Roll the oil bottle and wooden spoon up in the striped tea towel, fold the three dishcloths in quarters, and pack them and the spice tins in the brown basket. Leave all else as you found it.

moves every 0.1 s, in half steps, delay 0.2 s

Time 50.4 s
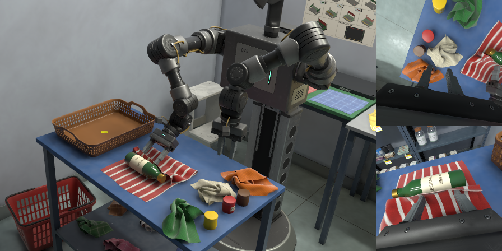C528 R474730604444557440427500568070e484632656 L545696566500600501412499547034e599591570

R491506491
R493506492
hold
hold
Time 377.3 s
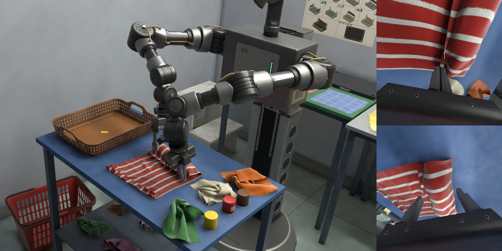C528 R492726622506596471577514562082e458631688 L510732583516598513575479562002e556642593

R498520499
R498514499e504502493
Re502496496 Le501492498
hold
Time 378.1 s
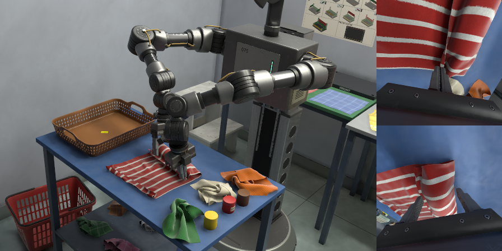C528 R491731621506596471577514562082e459634687 L510732583516598513575479562002e556641593

R500500500499500502460
R500500500500500500460
R500500500501500498490
R500500500500500500490
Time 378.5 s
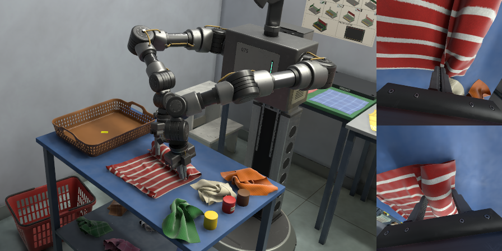C528 R491731621505596471577515562059e459634687 L510732583516598513575479562002e556641593

R502500501500500500490
hold
hold
R500500500
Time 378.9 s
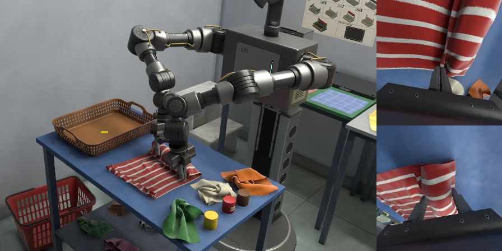C528 R491731621506596471577514562059e459634687 L510732583516598513575479562002e556641593

hold
hold
hold
hold
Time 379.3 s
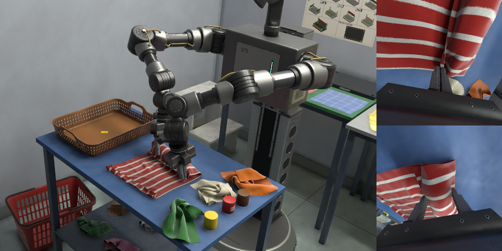C528 R491731621506596471577514562059e459634687 L510732583516598513575479562002e556641593

hold
hold
hold
hold
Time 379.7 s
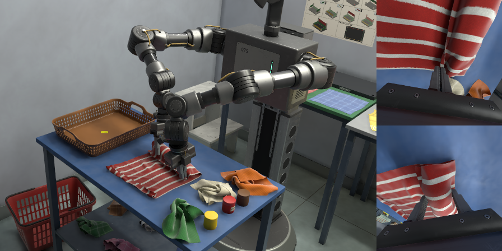C528 R491731621506596471577514562059e459634687 L510732583516598513575479562002e556641593

hold
hold
hold
hold
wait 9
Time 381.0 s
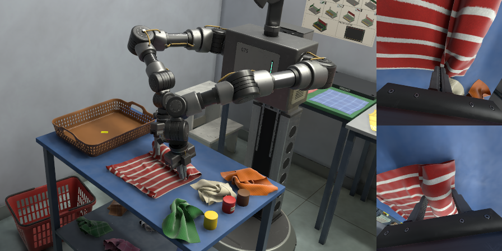C528 R491731621506596471577514562059e459634687 L510732583516598513575479562002e556641593

hold
hold
hold
hold
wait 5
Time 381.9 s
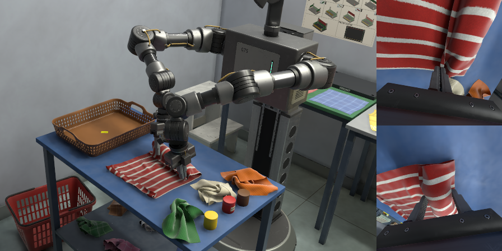C528 R491731621506596471577514562059e459634687 L510732583516598513575479562002e556641593

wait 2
R500500500504500497500
R499500497510500490500 L501502498
R499498497514500483500 L499504497
R497498496516500479500 L499506497
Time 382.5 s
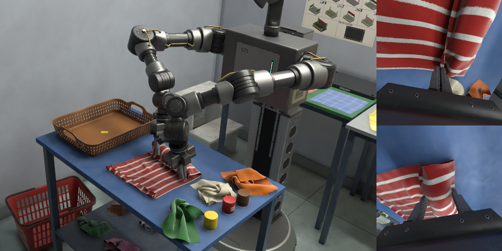C528 R491731621507596473578511562059e459634687 L510732583516598513575479562002e556641593

R497500496516500479500 L498504499
R496498498518500480500 L496504498
R496500498517500482500
R497500496515500481500 L499504497
